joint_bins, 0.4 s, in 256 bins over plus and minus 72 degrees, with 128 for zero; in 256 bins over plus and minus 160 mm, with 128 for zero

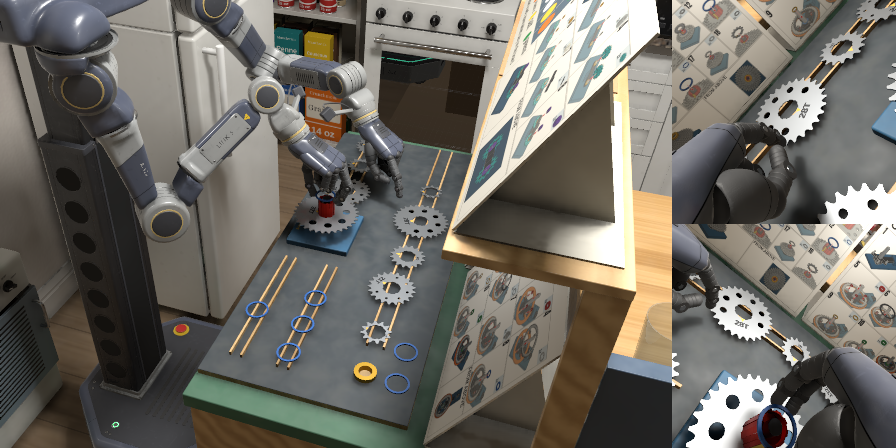R joints -31 21 -11 108 -21 -98 34, 434 7 112, 2 0 -100, 100 0 2, 35, tips 15 20 124, 24 70 126, 6 71 125, -10 43 56, -22 41 51. L joints 63 41 -83 100 38 -63 10, 506 175 49, 1 -6 -100, -94 35 -3, 0, tips 33 -78 95, 29 -110 121, 5 -40 64, -10 -37 59, -22 -37 55. Torso joints 662. Base. Camera 780 -1077 899, -23 76 -61, 95 30 3

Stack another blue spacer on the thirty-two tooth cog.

130 133 131 122 135 123 126 55 128 128 128 128 128 128 128 128 128 128 128 128 128 128 128 128 128 128 128 128 128 128 0 128 128 128 128 128 128 128 128 128 128 128 128 128 128 128 128 128 128 128
